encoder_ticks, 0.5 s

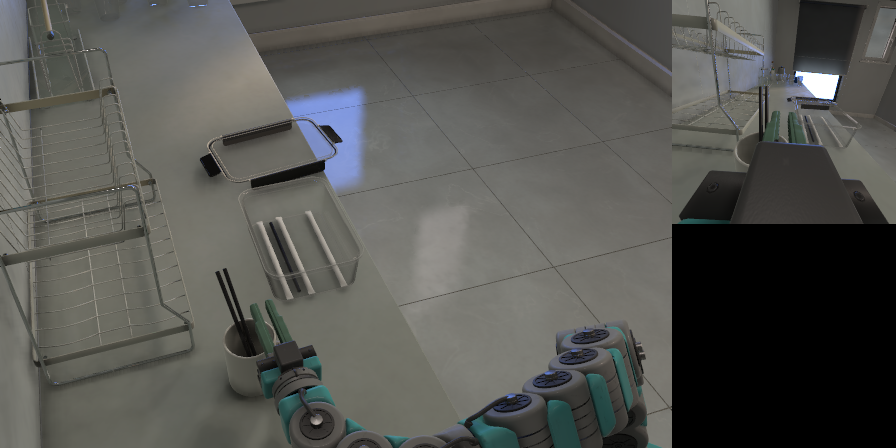R joints -20 8 -30 14 -40 30 94, 577 275 906, 74 -67 4, -67 -74 0, 11. Torso joints 202. Camera 149 897 1699, 34 -69 -64, -90 -44 0
1822,2136,1712,2207,1592,2392,3116,11,202

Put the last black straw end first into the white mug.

1816,2132,1743,2201,1597,2389,3068,11,202
